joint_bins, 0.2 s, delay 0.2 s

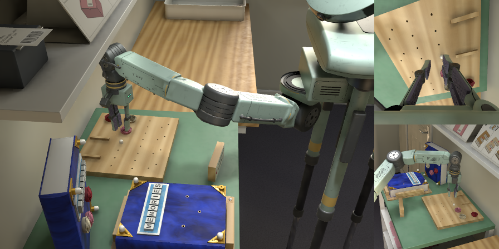R joints -46 114 90 78 67 95 -106, 794 44 108, -1 1 -100, 95 -30 -1, 26. Torso joints 599. Base. Camera 473 1080 867, 8 -81 -58, -100 -10 -1

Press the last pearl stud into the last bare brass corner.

128 125 130 130 130 124 126 56 128 128 128 128
